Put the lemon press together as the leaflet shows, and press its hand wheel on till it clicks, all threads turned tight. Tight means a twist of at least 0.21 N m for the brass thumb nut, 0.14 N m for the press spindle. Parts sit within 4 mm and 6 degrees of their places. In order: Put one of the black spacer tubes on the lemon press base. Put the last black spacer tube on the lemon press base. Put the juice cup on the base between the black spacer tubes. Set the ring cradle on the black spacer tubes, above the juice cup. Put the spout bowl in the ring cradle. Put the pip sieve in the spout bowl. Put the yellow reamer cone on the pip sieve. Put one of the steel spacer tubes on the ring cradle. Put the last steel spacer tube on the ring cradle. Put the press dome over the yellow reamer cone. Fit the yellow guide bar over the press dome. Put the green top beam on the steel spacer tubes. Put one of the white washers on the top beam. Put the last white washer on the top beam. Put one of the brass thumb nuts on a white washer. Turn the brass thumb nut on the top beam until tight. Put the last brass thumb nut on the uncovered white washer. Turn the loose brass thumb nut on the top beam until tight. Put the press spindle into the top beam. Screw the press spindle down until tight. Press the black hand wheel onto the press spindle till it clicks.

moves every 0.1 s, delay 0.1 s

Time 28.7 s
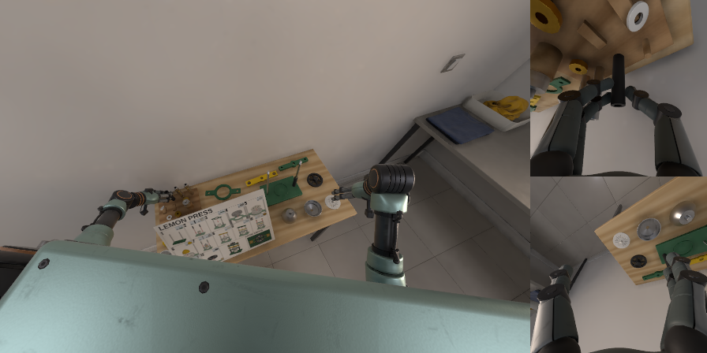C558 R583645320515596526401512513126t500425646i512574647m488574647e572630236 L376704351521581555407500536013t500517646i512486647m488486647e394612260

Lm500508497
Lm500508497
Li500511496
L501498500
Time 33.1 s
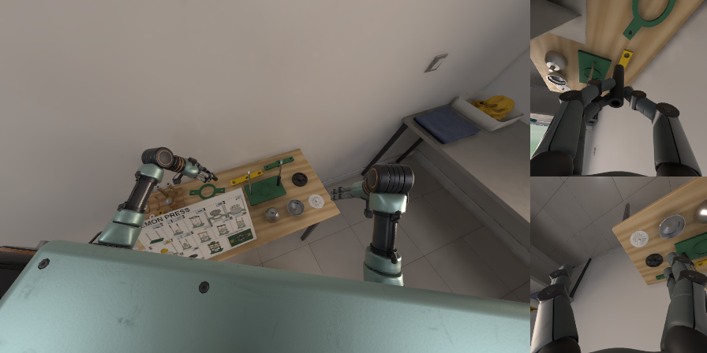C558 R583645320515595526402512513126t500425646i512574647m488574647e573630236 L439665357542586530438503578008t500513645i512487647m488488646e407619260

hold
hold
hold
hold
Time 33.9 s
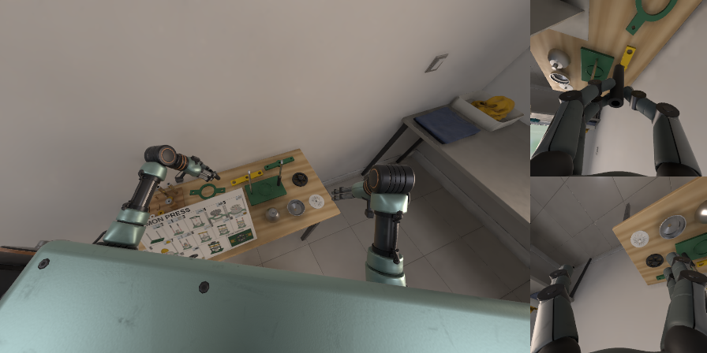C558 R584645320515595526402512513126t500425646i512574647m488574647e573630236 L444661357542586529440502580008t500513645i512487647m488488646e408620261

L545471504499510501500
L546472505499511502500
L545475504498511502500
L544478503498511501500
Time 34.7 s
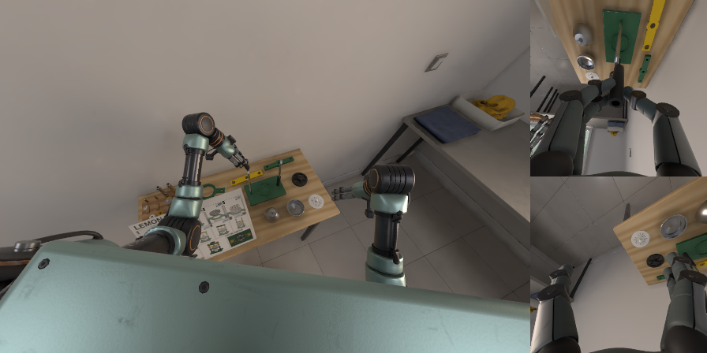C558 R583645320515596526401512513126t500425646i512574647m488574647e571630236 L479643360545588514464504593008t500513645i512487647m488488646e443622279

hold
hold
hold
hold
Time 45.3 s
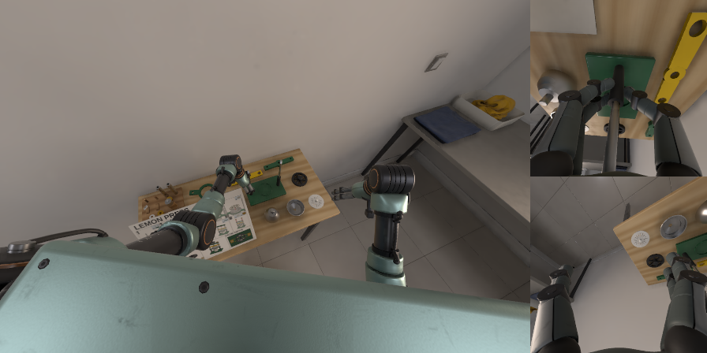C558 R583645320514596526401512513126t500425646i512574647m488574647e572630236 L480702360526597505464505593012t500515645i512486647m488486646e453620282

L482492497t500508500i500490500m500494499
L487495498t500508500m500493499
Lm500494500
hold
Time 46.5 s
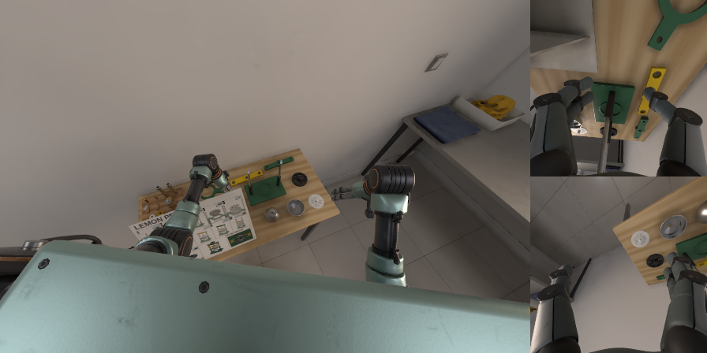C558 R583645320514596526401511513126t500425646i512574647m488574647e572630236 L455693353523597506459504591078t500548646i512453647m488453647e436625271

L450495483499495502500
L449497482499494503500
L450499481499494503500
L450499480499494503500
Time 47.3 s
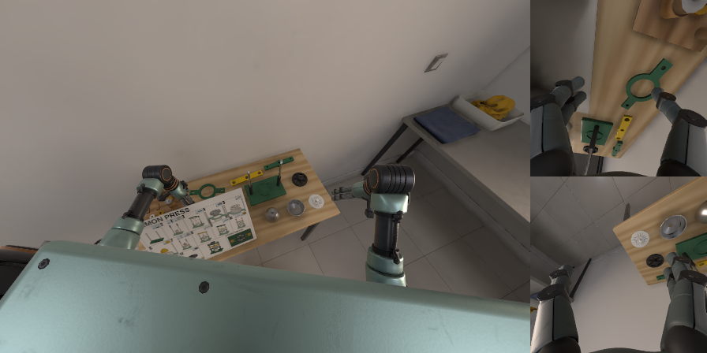C558 R583645320515596526401512513126t500425646i512574647m488574647e572630236 L411692338514599506444502583094t500556646i512445647m488445647e403618256

L454501475498494502500
L454501473498494503500
L456501472499494503500
L458501469499494503500
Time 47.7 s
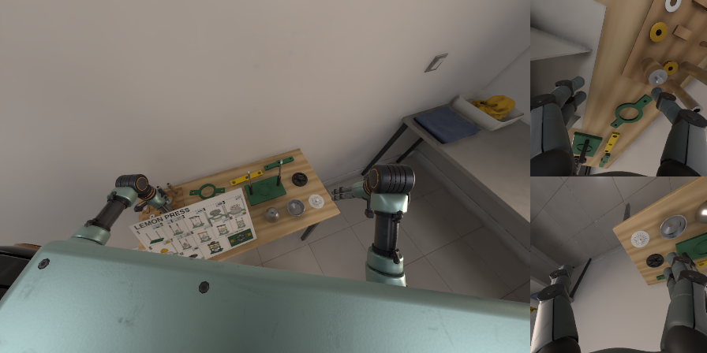C558 R583645320515596526401512513126t500425646i512574647m488574647e572630236 L390692327509599505437502577094t500556646i512445647m488445647e388609249

L461500465498494503500
L465499461498494502500
L472499456499495502500
L480499452499495503500
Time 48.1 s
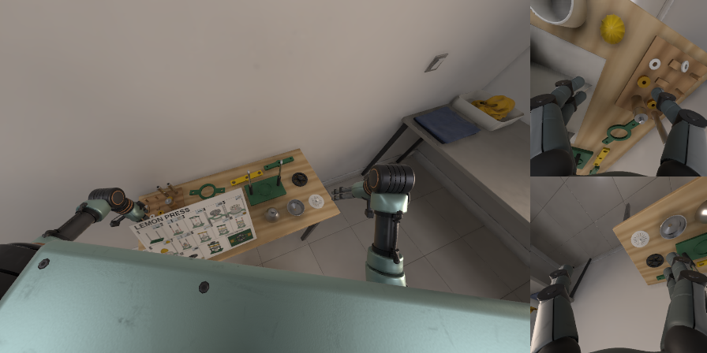C558 R583645320515596526401512513126t500425646i512574647m488574647e572630236 L374693314505600503430501572094t500556646i512445647m488445647e377595242

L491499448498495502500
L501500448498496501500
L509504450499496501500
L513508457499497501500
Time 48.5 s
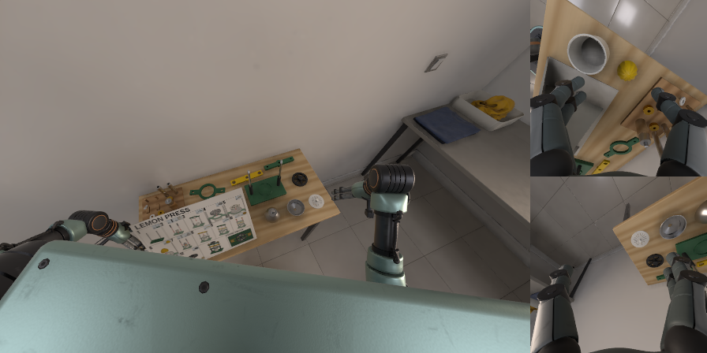C558 R583645320515595526402512513126t500425646i512574647m488574647e572630237 L367694291502600501425500566094t500556646i512445647m488445647e367575237

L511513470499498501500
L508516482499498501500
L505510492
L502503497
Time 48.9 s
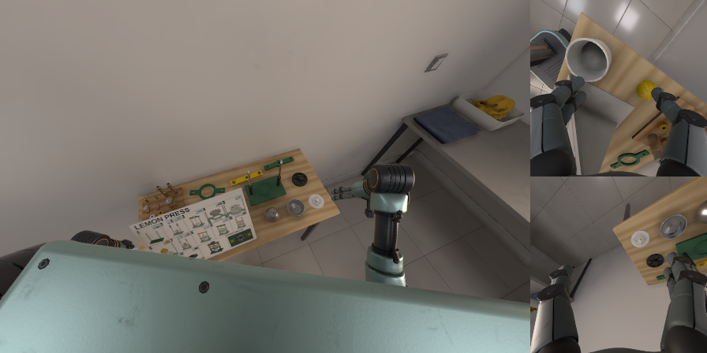C558 R583645320515596526401512513126t500425646i512574647m488574647e572630237 L371699277500600500422500563094t500556646i512445647m488445647e368576230

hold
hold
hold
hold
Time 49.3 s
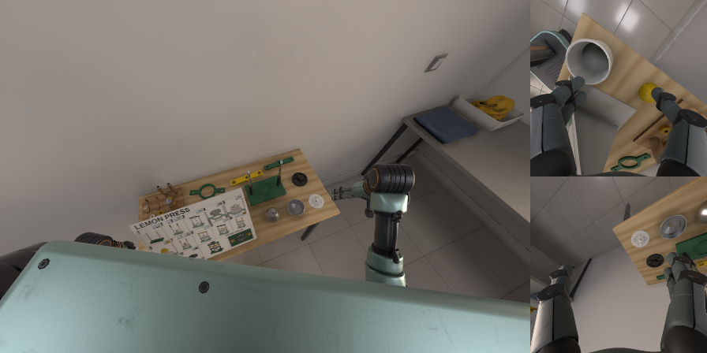C558 R583645320515596526401512513126t500425646i512574647m488574647e572630237 L371700277500600500422500563094t500556646i512445647m488445647e369578229

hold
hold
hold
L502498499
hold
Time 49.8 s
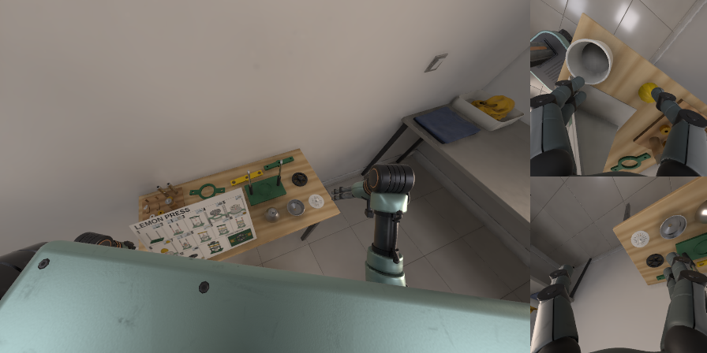C558 R583645320515596526401512513126t500425646i512574647m488574647e572630237 L371700277500600500422500563094t500556646i512445647m488445647e369578229

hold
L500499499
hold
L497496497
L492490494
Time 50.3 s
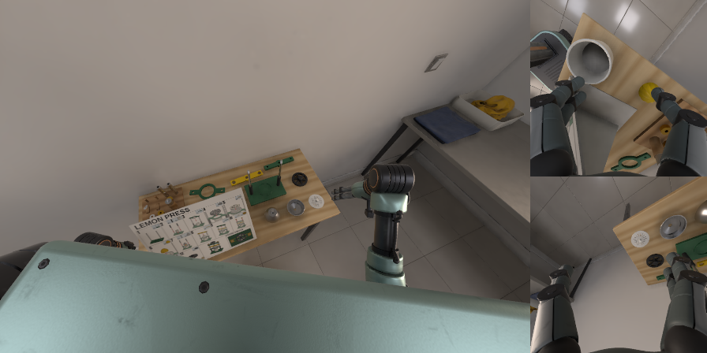C558 R583645320515596526401512513126t500425646i512574647m488574647e572630237 L372700277500600500422500563094t500556646i512445647m488445647e369578229

L489489492
L489496491
L492504493
L498510496500499500500
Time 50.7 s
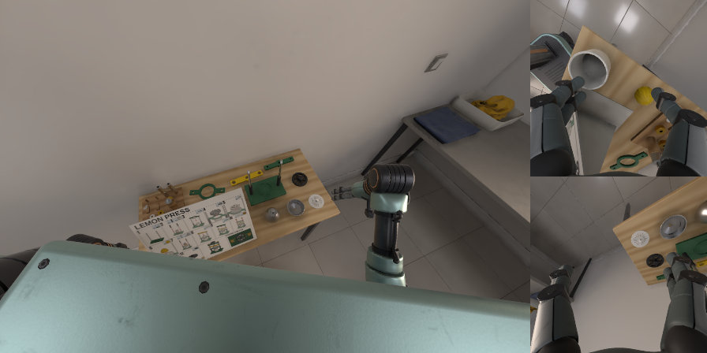C558 R583645320515596526401512513126t500425646i512574647m488574647e572630236 L367697274500600500422500563094t500556646i512445647m488445647e366570234

L506509500
L512504505
L513497508
L511489507
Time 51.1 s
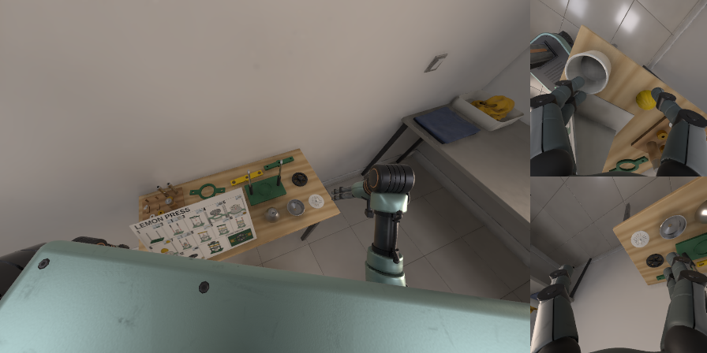C558 R583645320515595526402512513126t500425646i512574647m488574647e572630237 L369701275500600500422500562094t500556646i512445647m488445647e369577229

L507488504
L504493501
hold
hold
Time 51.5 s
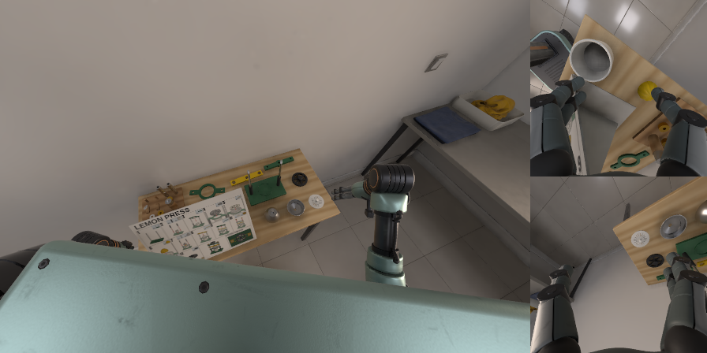C558 R583645320515596526402512513126t500425646i512574647m488574647e572630236 L372698276500600500422500562094t500556646i512445647m488445647e367573232

B499500501
B495498511
B489494527
B484490540
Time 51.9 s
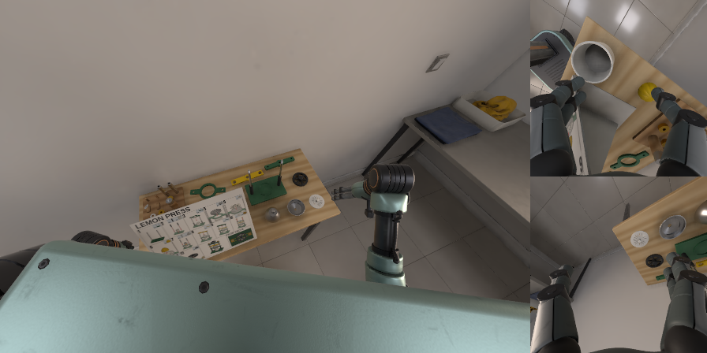C558 R583645320515596526401512513126t500425646i512574647m488574647e572629236 L372698276500600500422500562094t500556646i512445647m488445647e367573232

B483490541
B486492533
B493497515
hold
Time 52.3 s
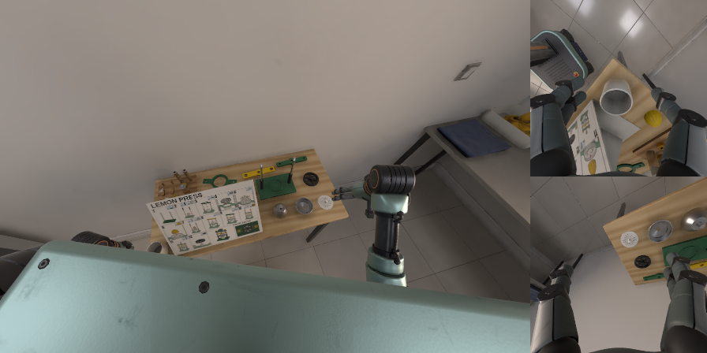C558 R583645320515595526402512513126t500425646i512574647m488574647e572630238 L372697277500600500422500562094t500556646i512445647m488445647e367573234

hold
hold
L501499500500499500500
hold
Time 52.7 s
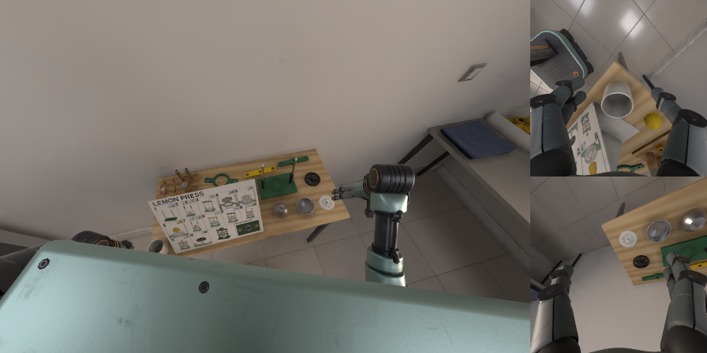C558 R583645320515596526402512513126t500425646i512574647m488574647e572629235 L372698276500600500422500562094t500556646i512445647m488445647e367573231

hold
hold
L500500500
hold
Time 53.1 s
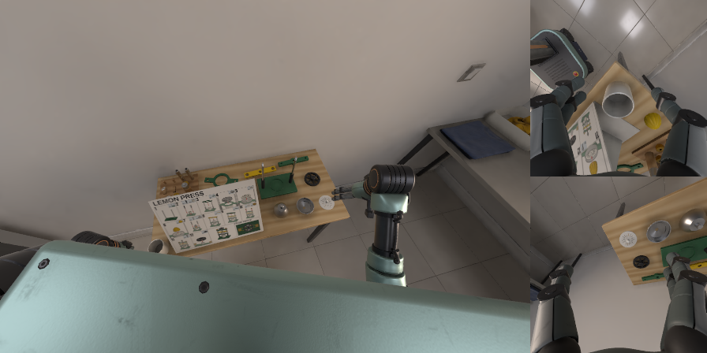C558 R583645320515595526401512513126t500425646i512574647m488574647e572630237 L372697277500600500421500561094t500556646i512445647m488445647e367573233

L502499502
L508495509500498500500
L515493516500495500500
L518497519500494500500
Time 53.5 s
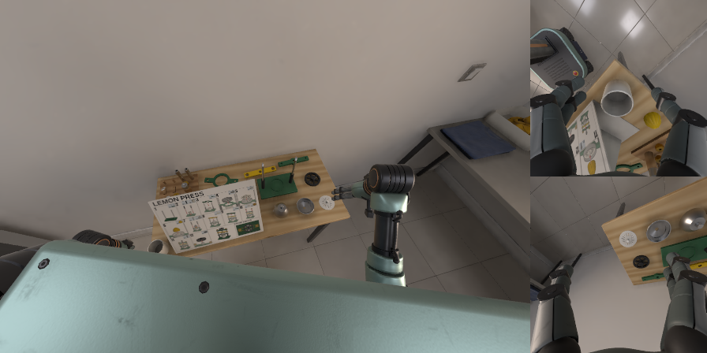C558 R583645320515596526402512513126t500425646i512574647m488574647e572630236 L373697278500600500420500560094t500556646i512445647m488445647e367573233

L517503518500494500500
L513508514500495501500
L508510508500497501500
L505506503
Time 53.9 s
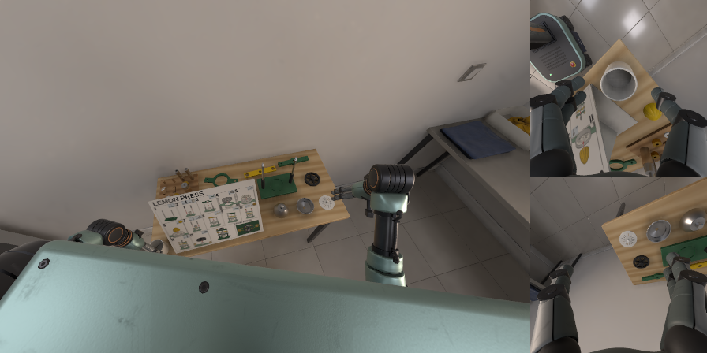C558 R583645320515596526401512513126t500425646i512574647m488574647e572630237 L379698286500600500415500553094t500556646i512445647m488445647e372585229

hold
hold
hold
L500507499501500499500t500493500i500504500m500504500
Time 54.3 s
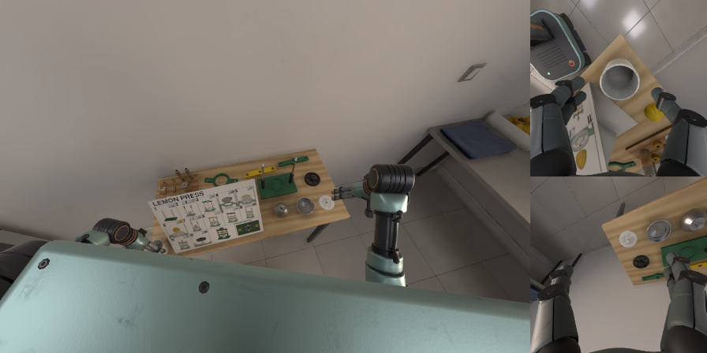C558 R583645320515596526401512513126t500425646i512574647m488574647e572630237 L380700287500600500415500552094t500556646i512445647m488445647e375589228

L501514500
L502515500
L501514499t500498500i500504500m500504500
L500514499i500504500m500504500
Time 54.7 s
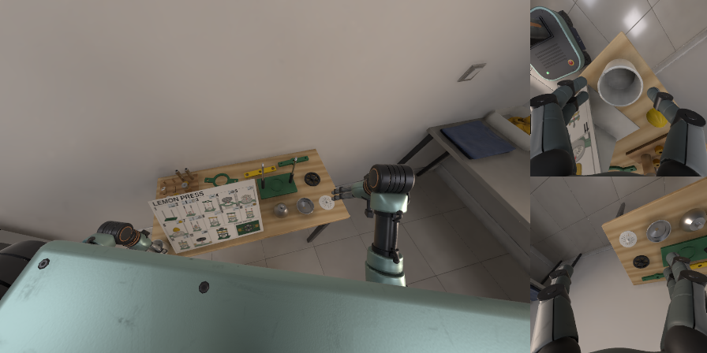C558 R583645320515596526401512513126t500425646i512574647m488574647e572630237 L381706288501600500415500552084t500550646i512449647m488448647e379595227

L501514499i500504500
L501512499t500498500i500504500m500504500
L500509499t500497500i500504500m500504500
L500504499t500497500i500504500m500504500
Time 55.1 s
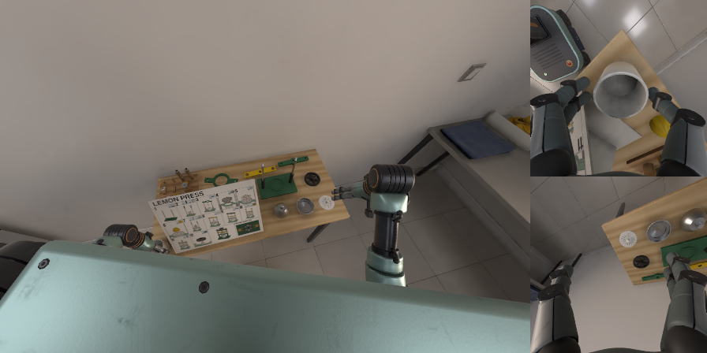C558 R583645320515596526401512513126t500425646i512574647m488574647e572630237 L381712288501600500415500552079t500549646i512453647m488453647e384602227

Lt500497500i500504500m500504500
Li500505500m500504500
Lt500497500i500505500m500504500
Lt500497500i500505500m500505500
Lt500496500i500505500m500505500
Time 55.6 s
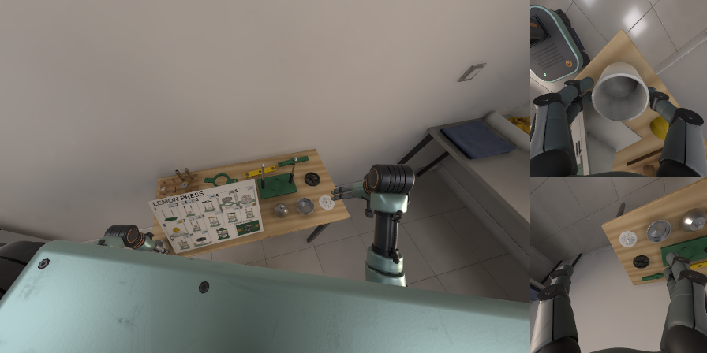C558 R583645320515596526401512513126t500425646i512574647m488574647e572630237 L380713288501600500415500552070t500545646i512459647m488458647e385603227

Lt500496500i500505500m500505500
Lt500495500i500505500m500505500
Lt500501500i500500499m500505500
Lt500499500i500501500m500501500
Lt500493499i500506499m500505499
Lt500485498i500510499m500509498
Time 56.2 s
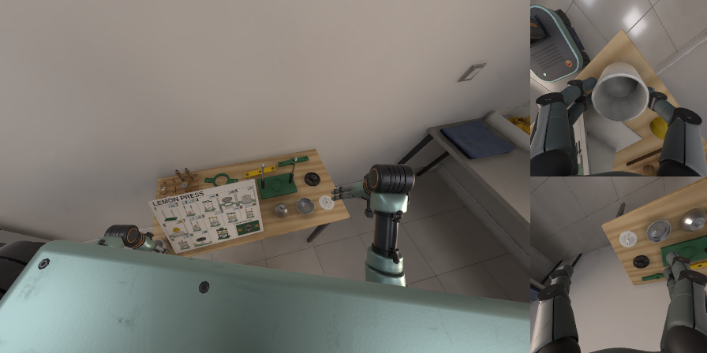C558 R583645320515596526401512513126t500425646i512574647m488574647e572630237 L380713288501600500415500552063t500544646i512462647m488464647e385603227

Lt500481497i500514498m500512498
Lm500512498
Lt500482497i500515498m500514498
L501498500t500482497
L499490504
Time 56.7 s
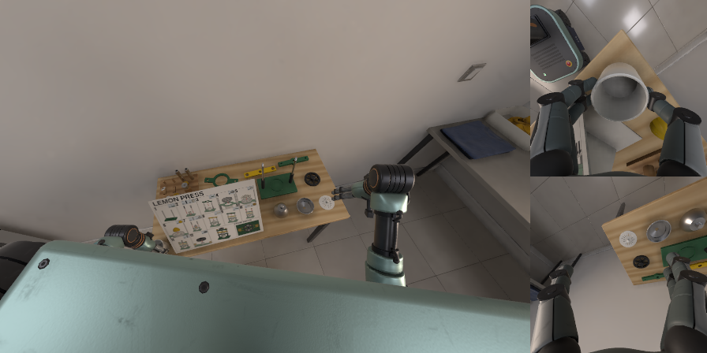C558 R583645320515596526401512513126t500425646i512574647m488574647e572630237 L380713288501600500415500552060t500541645i512464647m488465647e385603227

L495481510500499500500
L489477522500498500500
L485477536500497500500
L486478544500497500500
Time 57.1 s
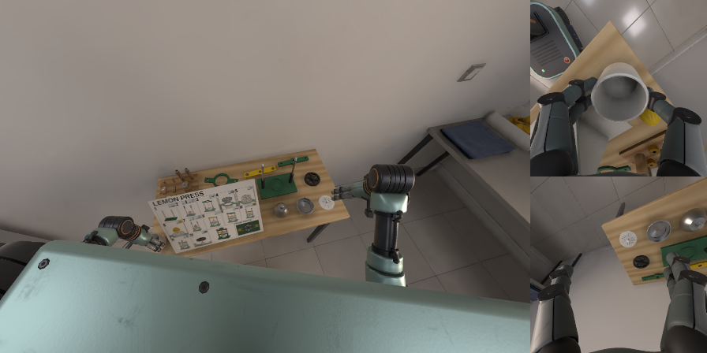C558 R583645320515595526401512513126t500425646i512574647m488574647e572630237 L377705295500600500414500551060t500541645i512464647m488465647e381599231

L489478547500496500500
L494478549500495500500
L500479550500495501500
L507481550500495501500
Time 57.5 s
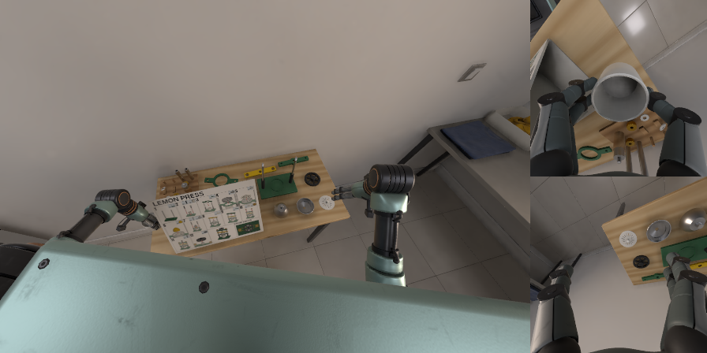C558 R583645320515596526402512513126t500425646i512574647m488574647e572630236 L373696316501600500411501545060t500541645i512464647m488465647e382602243

L514484549501495500500
L523488546501495500500
L532493541500495501500
L540498532500496501500
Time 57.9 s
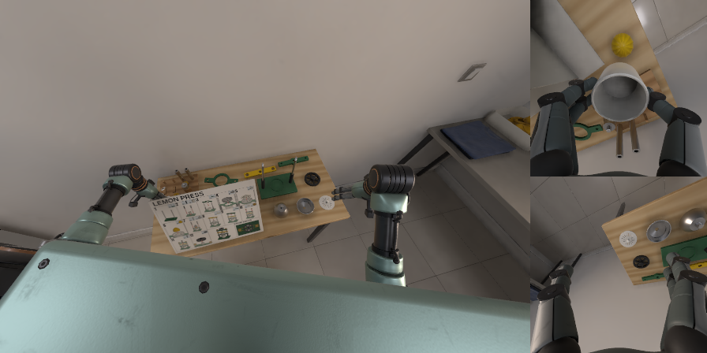C558 R583645320515595526402512513126t500425646i512574647m488574647e572630236 L380691338501600500407501538060t500541645i512464647m488465647e392610260

L548503525500496501500
L551507518500496501500
L551509514501496500500
L544509510501497500500
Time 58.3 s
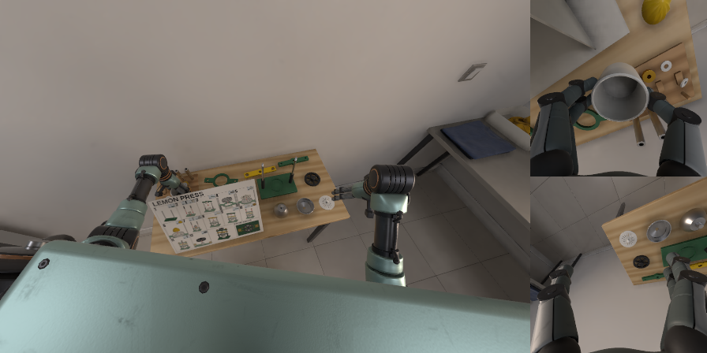C558 R583645320515596526402512513126t500425646i512574647m488574647e572630236 L400693348500600500405500532060t500541645i512464647m488465647e407617270

L535507506
L519503502
hold
hold
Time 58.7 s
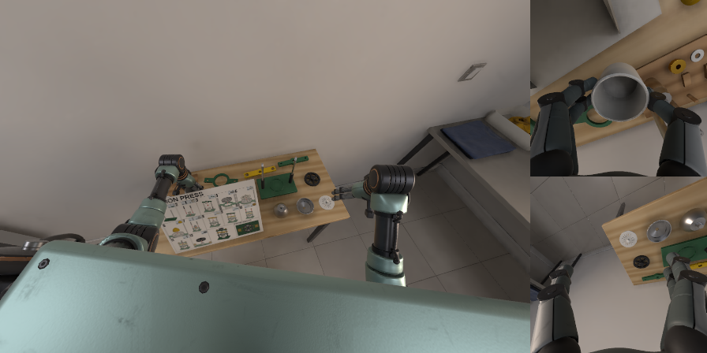C558 R583645320515596526401512513126t500425646i512574647m488574647e572630236 L412696351500600500405500530060t500541645i512464647m488465647e417620273

L499499499
hold
B502500493
B506500482
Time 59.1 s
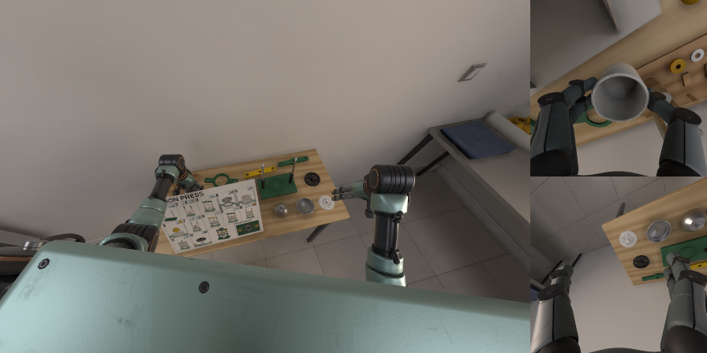C558 R583645320515595526401512513126t500425646i512574647m488574647e572630236 L412696351500600501405500530060t500541645i512464647m488465647e417620273

B511500470
B515500458
B519500448
B523499438
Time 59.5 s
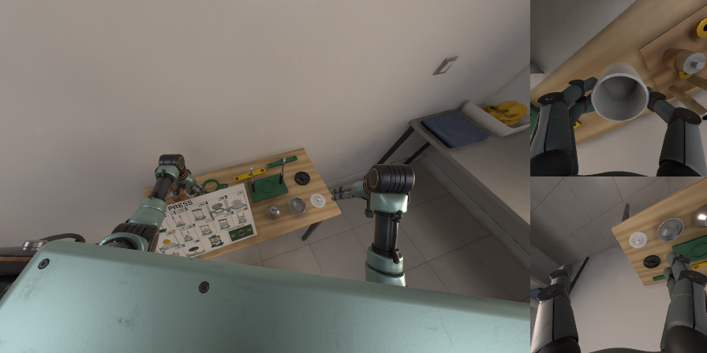C558 R583645320515595526402512513126t500425646i512574647m488574647e572630237 L412696352500600501405500530060t500541645i512464647m488465647e416620271

B524499432
B525499428
B527499424
B527499425
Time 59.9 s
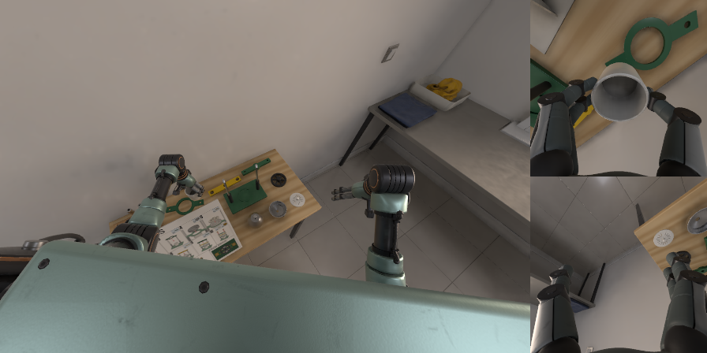C558 R583645320515596526401512513126t500425646i512574647m488574647e572630236 L412696351500600501405500530060t500541645i512464647m488465647e416620269

B525499428
B523499434
B521499440
B519499448
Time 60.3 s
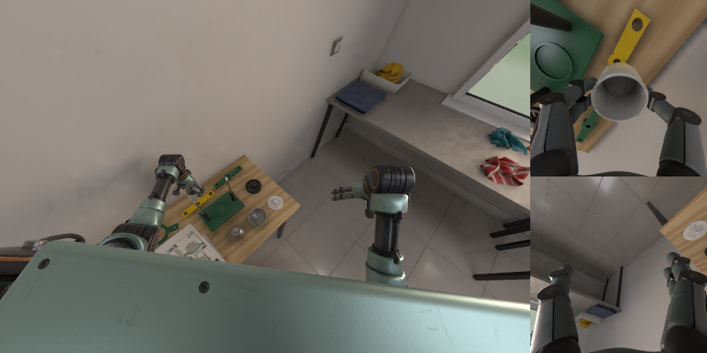C558 R583645320514596526401512513126t500425646i512574647m488574647e572629236 L412696351500600500405500530060t500541645i512464647m488465647e416620269

B514500459
B510500470
B506500483
hold
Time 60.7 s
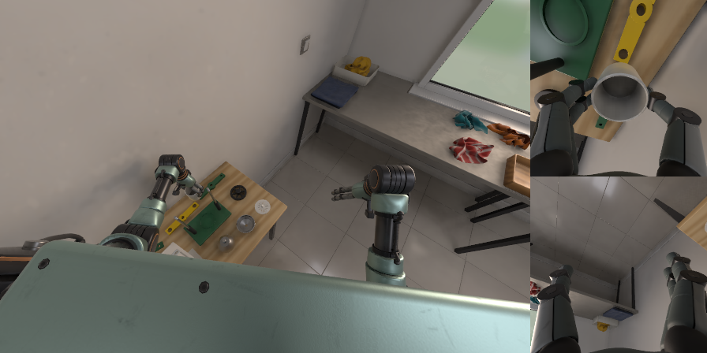C558 R583645319514596526401511513126t500425646i512574647m488574647e571629235 L412696351500600500405500530060t500541645i512464647m488465647e416620271

hold
L507496481500498500500 B500500500
L514494465500497500500
L514490461500496500500
